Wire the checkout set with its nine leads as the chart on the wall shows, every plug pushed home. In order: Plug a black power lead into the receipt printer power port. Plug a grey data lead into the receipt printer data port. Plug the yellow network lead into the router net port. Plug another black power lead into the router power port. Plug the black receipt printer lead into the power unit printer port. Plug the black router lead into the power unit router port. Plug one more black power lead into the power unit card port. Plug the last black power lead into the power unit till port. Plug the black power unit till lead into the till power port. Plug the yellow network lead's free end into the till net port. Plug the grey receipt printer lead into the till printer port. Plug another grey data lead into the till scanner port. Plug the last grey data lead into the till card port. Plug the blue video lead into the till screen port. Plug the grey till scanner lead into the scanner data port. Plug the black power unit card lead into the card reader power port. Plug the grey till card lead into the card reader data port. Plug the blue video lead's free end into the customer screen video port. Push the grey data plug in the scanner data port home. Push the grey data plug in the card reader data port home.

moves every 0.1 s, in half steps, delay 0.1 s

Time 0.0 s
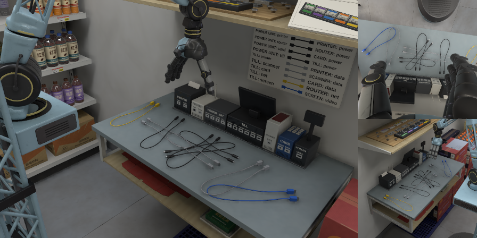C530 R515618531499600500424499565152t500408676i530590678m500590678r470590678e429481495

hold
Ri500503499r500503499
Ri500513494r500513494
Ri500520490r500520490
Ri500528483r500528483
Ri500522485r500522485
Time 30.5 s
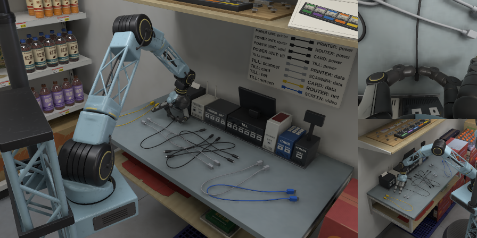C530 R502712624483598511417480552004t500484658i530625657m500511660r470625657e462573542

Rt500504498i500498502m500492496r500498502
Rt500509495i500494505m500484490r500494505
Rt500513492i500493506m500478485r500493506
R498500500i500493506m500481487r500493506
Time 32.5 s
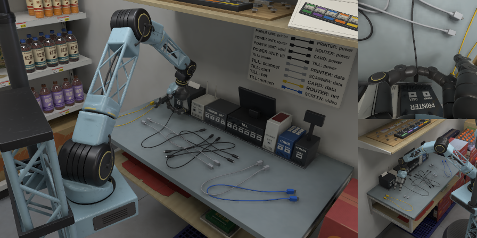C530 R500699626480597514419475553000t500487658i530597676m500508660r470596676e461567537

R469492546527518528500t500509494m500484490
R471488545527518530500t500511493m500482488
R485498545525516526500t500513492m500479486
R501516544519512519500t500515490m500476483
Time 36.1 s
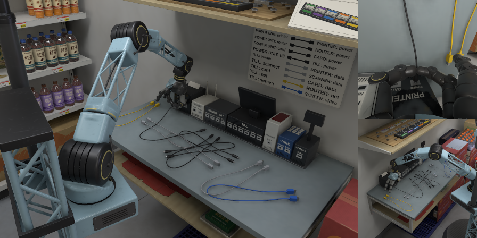C530 R500702647484598513428479566000t500487659i530595676m500507661r470595676e458582550

R501492504489500494500
hold
hold
hold
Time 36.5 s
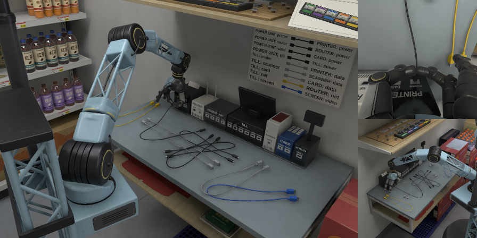C530 R500701647487599506427486567000t500486659i530595676m500507661r470595676e455585553

hold
R507498505
R509498509502500500500
R509498509
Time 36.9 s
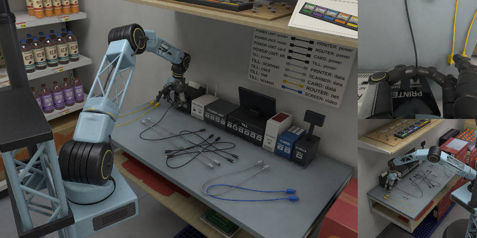C530 R500702648487599506427486567000t500486659i530595676m500507661r470595676e455585553

R509496507
R511496506
R511498508
R511498508
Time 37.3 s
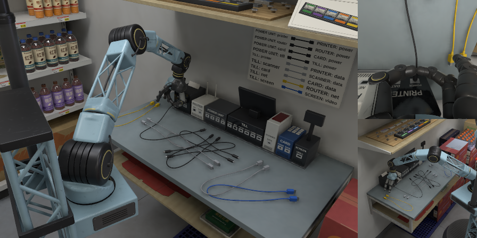C530 R500701648487599507427486567000t500486659i530595676m500507661r470595676e455586553

R511496508
hold
hold
R500498502
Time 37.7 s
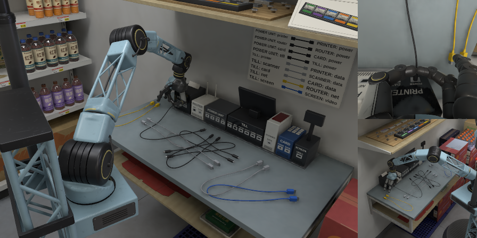C530 R501701649487599507427486567000t500486659i530595676m500507661r470595676e456586553

R498498498t500503496i500508497m500495495r500507496
R495498495t500495498i500517491m500506498r500517491
R495498495t500490500i500522487m500514499r500521487
R495494495t500489501i500516489m500515500r500519487
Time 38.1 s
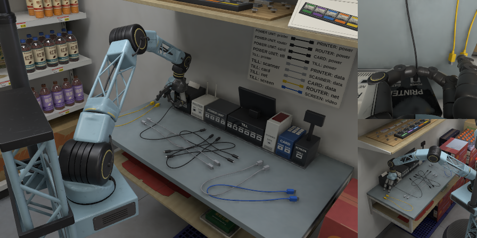C530 R501701648488599507427486567002t500485657i530606671m500510659r470606671e455585553

R495494495t500492500i500513490r500514490
R497488494i500505495m500504500r500510492
R499478494i500505496r500505496
R501464492i500505496
